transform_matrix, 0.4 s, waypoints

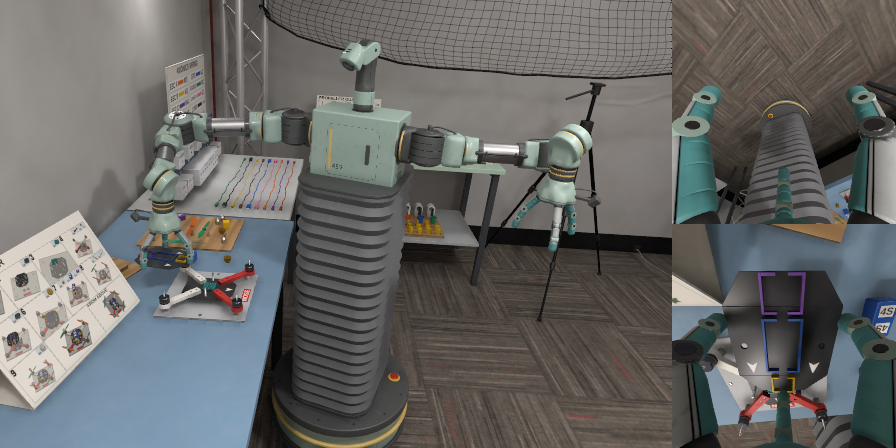R 441 -439 100, 0 -1 -100, -94 33 -1, 130, tips 0 -75 147, 64 35 147, -62 34 147. L 204 578 304, 0 0 -100, 99 15 0, 142, tips 0 82 147, 71 -41 147, -71 -41 147. Base. Camera 1488 427 810, -87 -29 -41, -34 94 6
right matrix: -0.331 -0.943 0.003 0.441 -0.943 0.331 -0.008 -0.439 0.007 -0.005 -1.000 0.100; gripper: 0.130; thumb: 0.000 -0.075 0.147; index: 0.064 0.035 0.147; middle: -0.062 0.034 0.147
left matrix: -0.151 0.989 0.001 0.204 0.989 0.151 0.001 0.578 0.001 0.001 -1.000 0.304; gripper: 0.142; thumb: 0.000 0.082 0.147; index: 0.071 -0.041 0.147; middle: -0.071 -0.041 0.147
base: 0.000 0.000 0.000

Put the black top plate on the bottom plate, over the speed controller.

right matrix: -0.227 -0.974 0.001 0.435 -0.974 0.227 -0.005 -0.313 0.005 -0.002 -1.000 0.091; gripper: 0.115; thumb: 0.000 -0.067 0.148; index: 0.054 0.028 0.149; middle: -0.054 0.030 0.148
left matrix: -0.151 0.988 0.001 0.204 0.988 0.151 0.000 0.579 0.000 0.001 -1.000 0.304
